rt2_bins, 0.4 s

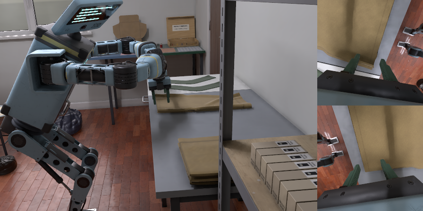R 552 -84 53, 6 6 -100, 100 0 6, 60. L 552 99 50, 5 0 -100, -100 1 -5, 59. Base. Camera 448 -1601 570, 5 94 -34, 100 -8 -5

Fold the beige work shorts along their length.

0 126 130 112 123 126 128 94 127 127 113 127 127 128 110 128 128 128
